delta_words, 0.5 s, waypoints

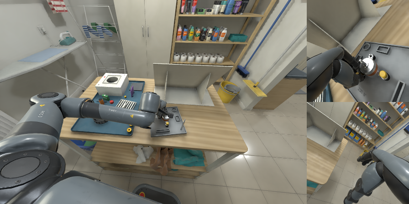R 488 140 133, 0 100 1, 25 -1 97, 96, tips 17 -13 122, 29 106 123, 6 107 125, -18 107 121. L 39 473 365, -2 100 0, -39 -1 -92, 3, tips 18 -36 123, 24 -53 124, 6 -57 124, -14 -42 56. Base. Head 15 45. Camera 512, 0 71 71, 100 0 0

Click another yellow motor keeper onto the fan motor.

R away 2 tipaway 0t500500500i500500500m500500500 L left 1 up 3 away 1 tipnear 1 close 3t501476489i499510496m500514493r500500500 B500500500
